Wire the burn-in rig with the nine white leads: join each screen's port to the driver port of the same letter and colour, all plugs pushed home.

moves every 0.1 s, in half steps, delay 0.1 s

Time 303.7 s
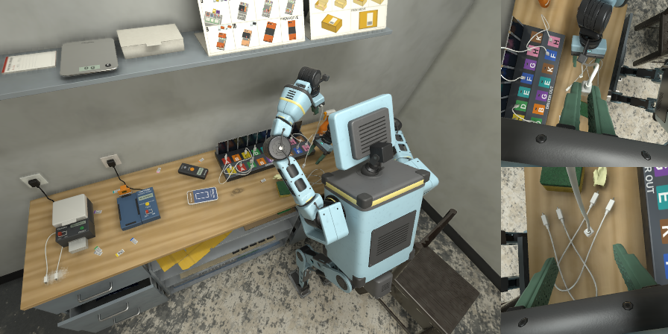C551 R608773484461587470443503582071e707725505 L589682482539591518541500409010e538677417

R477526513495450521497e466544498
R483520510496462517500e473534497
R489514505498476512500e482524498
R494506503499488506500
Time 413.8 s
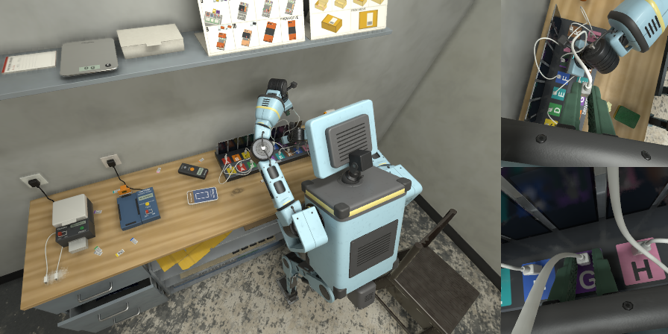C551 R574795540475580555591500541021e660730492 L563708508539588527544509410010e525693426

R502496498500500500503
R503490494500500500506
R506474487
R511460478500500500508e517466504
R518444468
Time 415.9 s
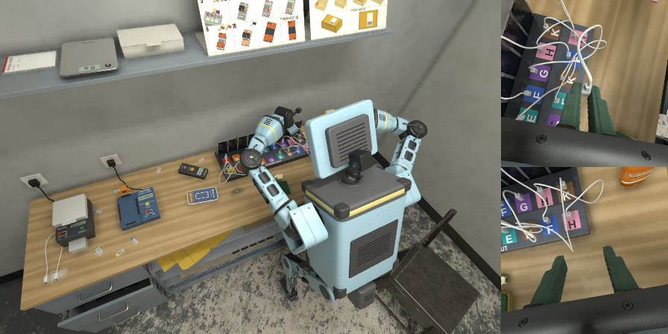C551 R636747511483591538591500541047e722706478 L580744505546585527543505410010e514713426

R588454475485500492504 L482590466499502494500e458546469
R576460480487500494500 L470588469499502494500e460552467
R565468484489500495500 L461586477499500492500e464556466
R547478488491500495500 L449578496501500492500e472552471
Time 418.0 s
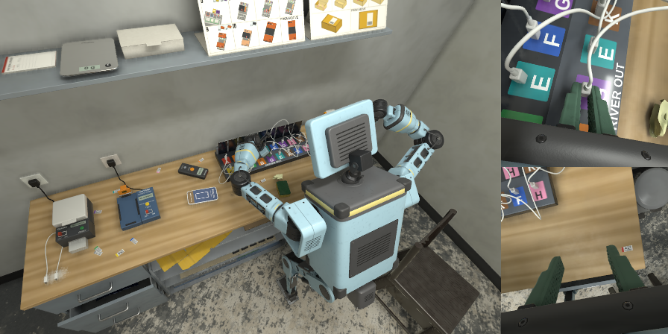C551 R662734503489596524591500541055e737708467 L550791508556579524540500408010e506742419

L504510500
L506504503
L507506505
L509510505
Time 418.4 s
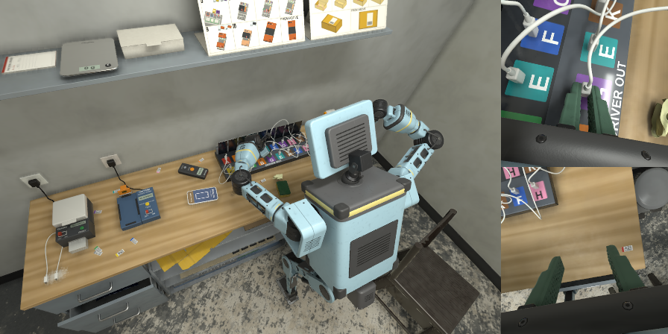C551 R662734503489596524591500541055e737708467 L551793508555580524540500408010e507742420

L502518502
L496526499
L494540499
L496552499
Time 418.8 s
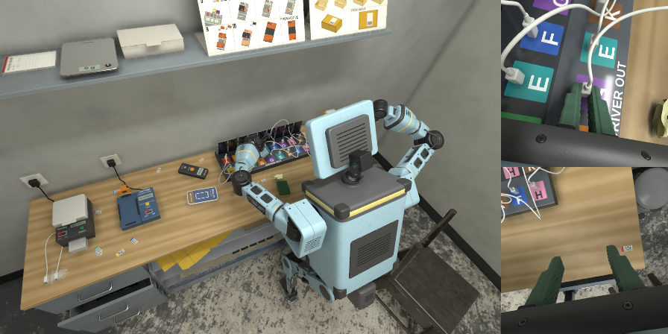C551 R662734503489596524591500541055e737708467 L551793508557579525540500408010e507743419

L498554498
hold
hold
hold
L498524500
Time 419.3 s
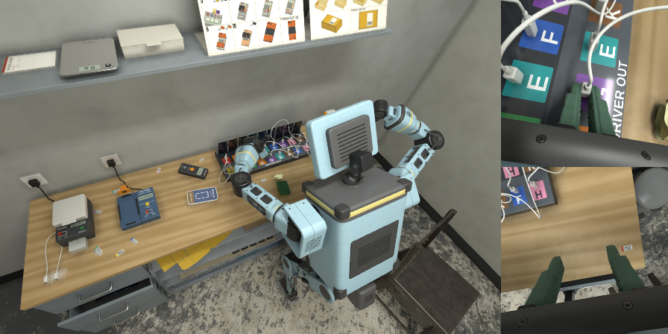C551 R662734503489596524591500541055e737708467 L551794508558577526540501408010e507745419

L500504500
L500500500
hold
hold
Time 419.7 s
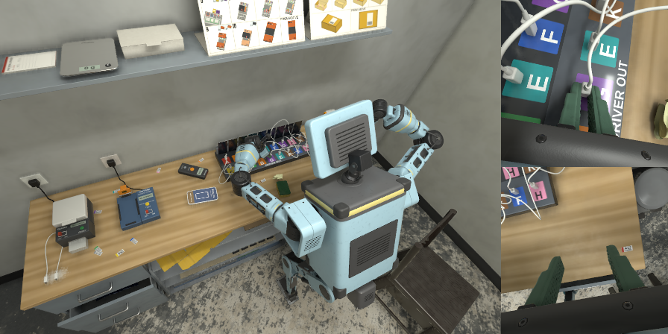C551 R662734503489597524591500541055e737708467 L551794508556579524540500408010e506744419

hold
L500500500498500502510
hold
L500500500500500500500
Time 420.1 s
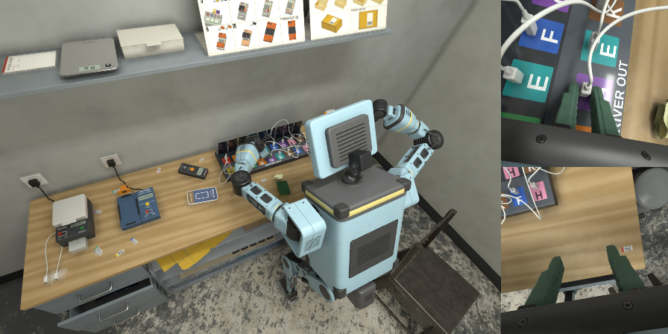C551 R662734503489596524591500541055e737708467 L551794508555580524540500408020e507744419

hold
hold
hold
L496494499
L494484497500500500505
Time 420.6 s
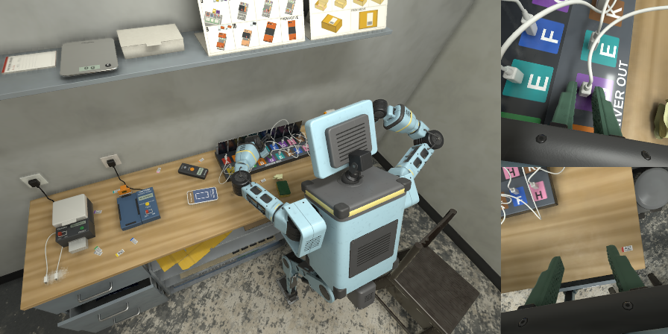C551 R662734503489596524591500541055e737708467 L551794508555580524540500408020e507744419

L487468496e489476495
L485450492
L485430490498500500500
L484422488496498500500
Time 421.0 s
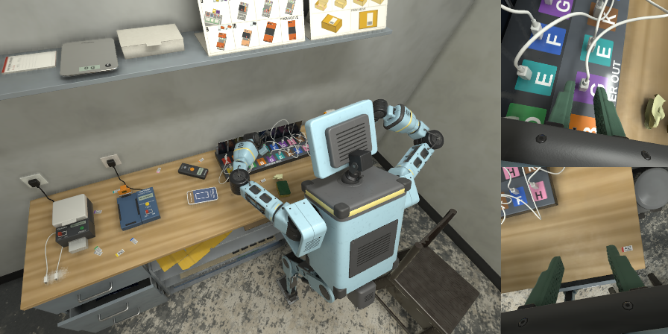C551 R662734503489596524591500541055e737708467 L548785507555580524540500408025e504739418

L486430482490494499500
L489444475484492500500
L492464465478488501500e489466489
L493480457472484499503
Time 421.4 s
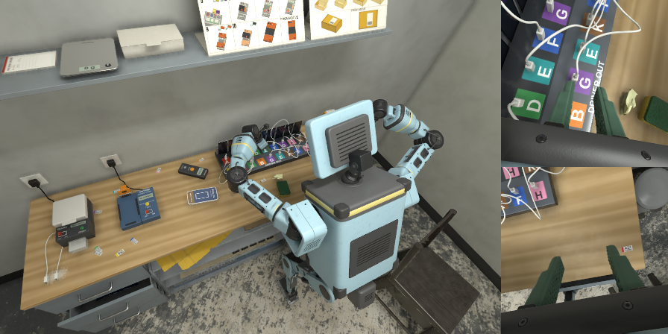C551 R662734503489596524591500541055e737708467 L545771502554582520545492411025e501732416

L492490453468482500500
L492494451466480502500
L494494450468480504500
L492494451468480504500
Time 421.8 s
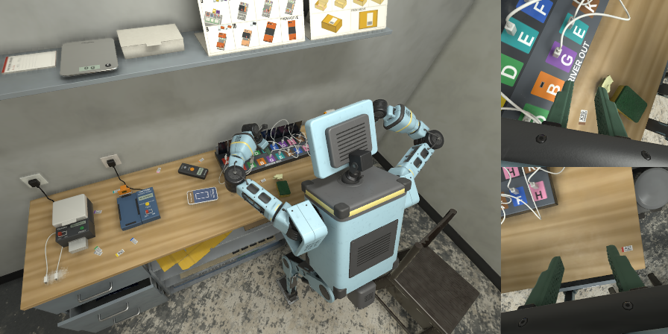C551 R662734503489597524591500541055e737708467 L543769492551586507557473423028e499727413

L492496449466478504500
L492496451467480506500e492480487
L492494451469480508500e493478489
L492492451469480508500e492482487
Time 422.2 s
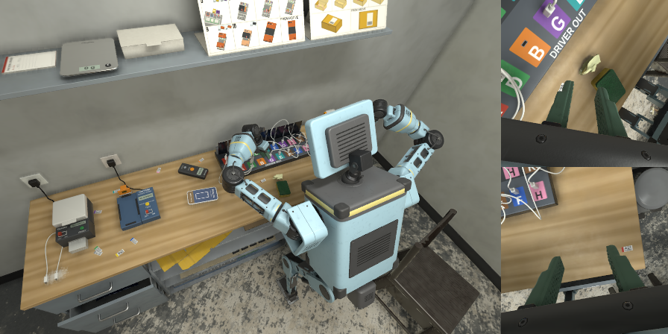C551 R662734503489596524591500541055e737708467 L541767481547588494570459441028e496723410

L492494455471482508500
L493496463477484507500
L497498474484488504500
L498498484488494503500
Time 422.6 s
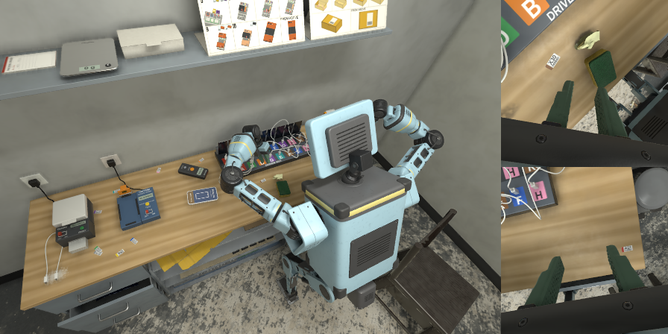C551 R662734503489596524591500541055e737708467 L540766472544588483579453460028e495720407

L499500492
L500500498
hold
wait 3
B500502500
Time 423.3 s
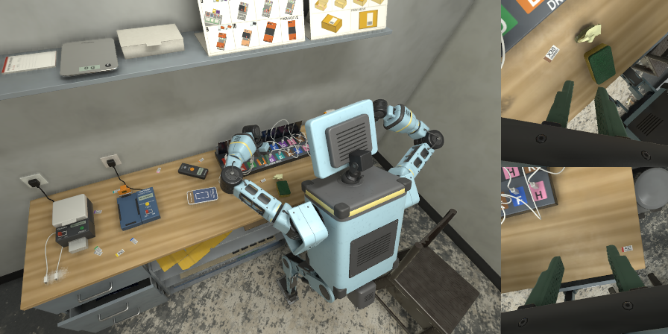C551 R662734503489596524591500541055e737708467 L540766470543588481580453463028e494720407

B500504500
B500505500
B500506500
L500500500500498500500 B500508500
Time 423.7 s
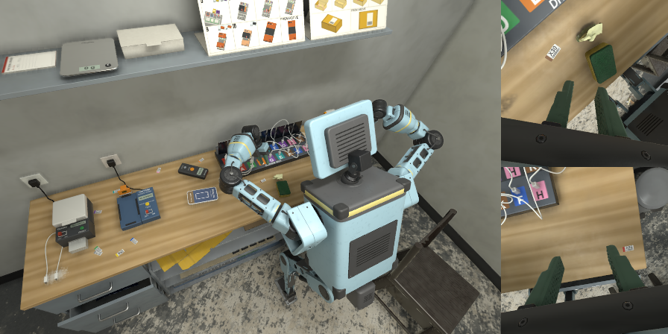C551 R660734503489596524591500541055e735708466 L538766470543588481580453463028e493720406

B500509500
B500510500
B500511500
B500513500
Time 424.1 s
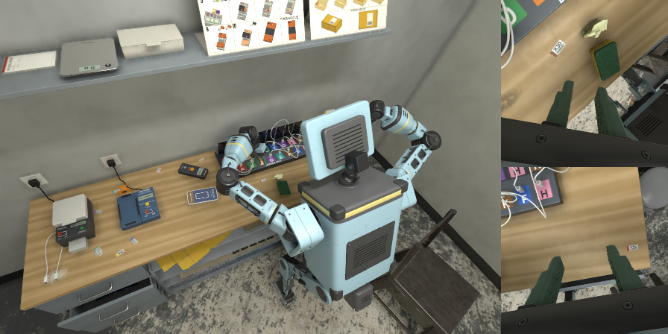C551 R657734501489596524591500541055e732708465 L535766468543588481580453464028e490720405

B500515500
B500516500
B500517500
B500518499
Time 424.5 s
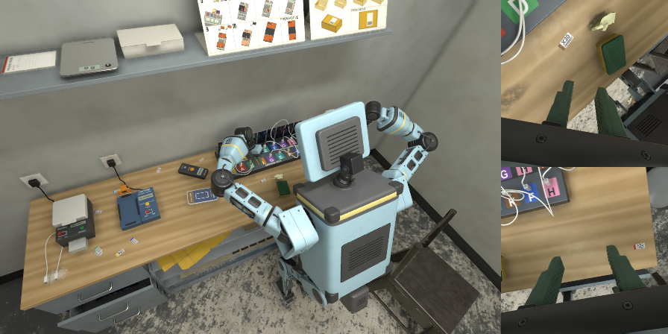C551 R651734499489596524591500541055e726708462 L529766465543588481580453464028e484720402

B500519499
B500520500
L500500500 B500522500
B500523500
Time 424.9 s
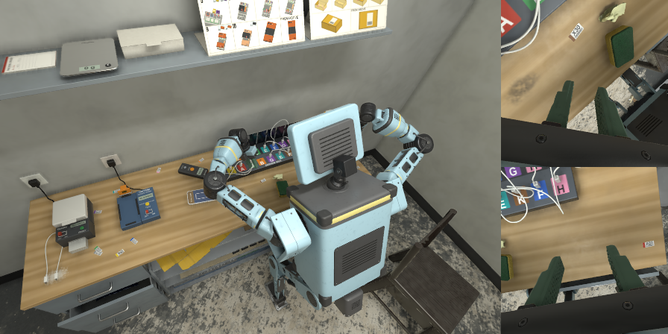C551 R644734495489596524591500541055e719708459 L522766462543588481580453464028e476720399

B500524500
B500525500
B500526500
B500528500
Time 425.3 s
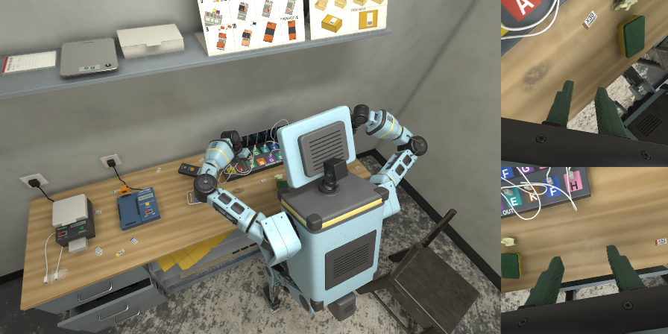C551 R634734491489596524591500541055e709708455 L512766458543588481580453464028e467720395

B500529500
B500529500
B500530500
B501531500
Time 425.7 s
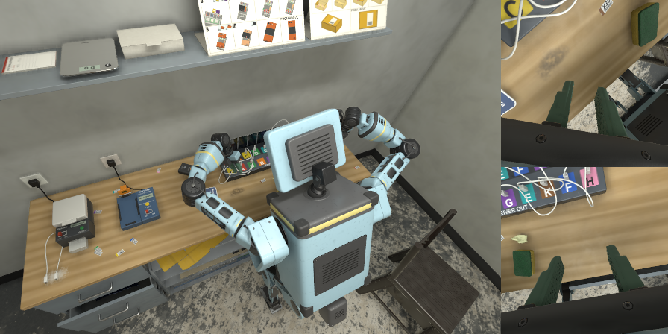C551 R623734486489596524591500541055e698708449 L501766453543588481580453464028e455720390

B501532500
B500533500
B500534499
B500535499
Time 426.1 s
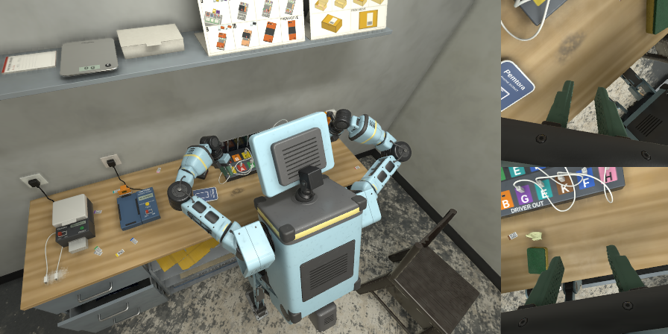C551 R610734481489597524591500541055e685708444 L488766448543588481580453464028e442720384

B500535500
B500536500
B500536500
B500537500
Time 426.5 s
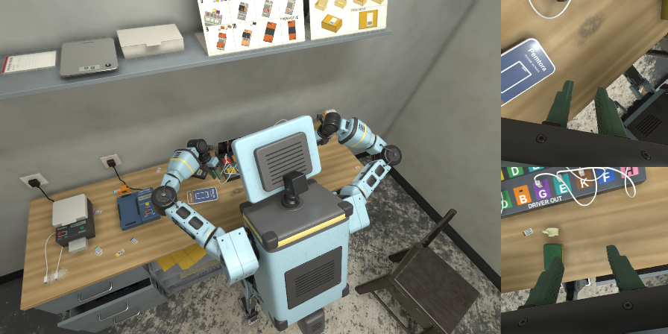C551 R596734474489596524591500541055e671708438 L474766441543588481580453463028e428720378

B500538500
B500539500
B500539500
B500539500
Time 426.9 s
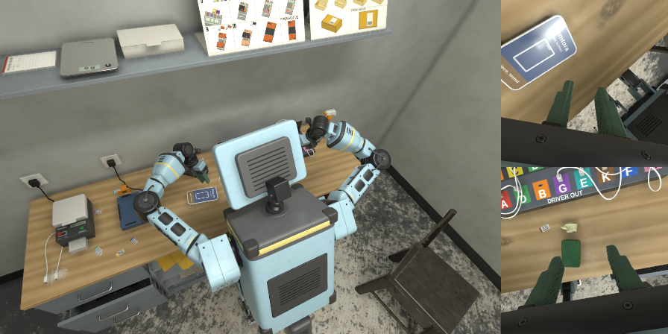C551 R581734467489596524591500541055e655708431 L458766435543588481580453463028e413720371

B500539500
B500540499
B501540499
B501540500
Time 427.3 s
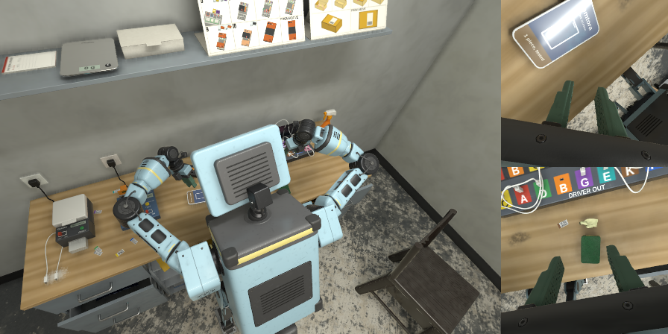C551 R565734460489596524591500541055e639708424 L443766428543588481580453463028e397720364

B500541500
B500541500
B500541500
B500541500
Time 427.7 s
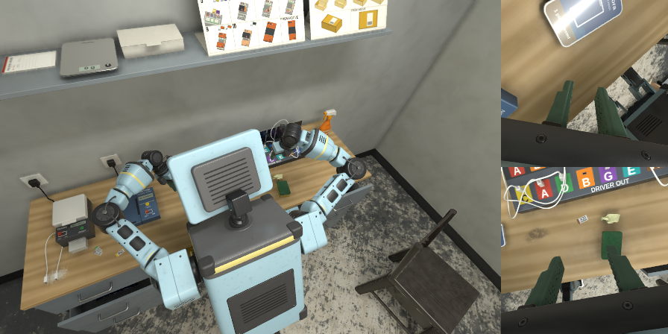C551 R548734453489596524591500541055e623708417 L426766421543588481580453463028e380720357

B500541500
B500541500
B500541500
B500541499
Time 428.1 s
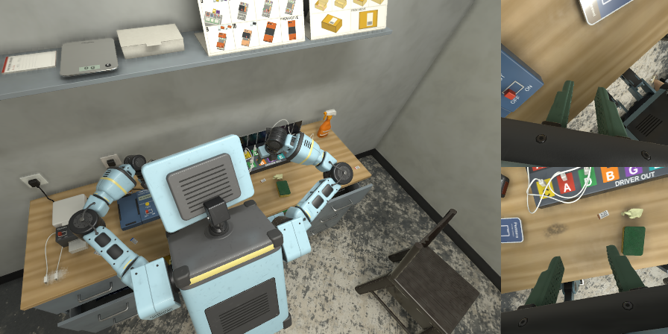C551 R532734446489596524591500541055e607708409 L410766413543588481580453463028e364720350

B500541499
B500540500
B500540500
B500539500
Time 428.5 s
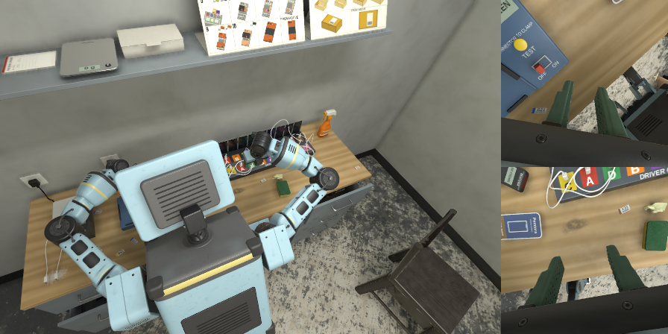C551 R515734439489596524591500541055e590708402 L393766406543588481580453463028e347720343

B501539500
B501539500
B500538500
B500538500
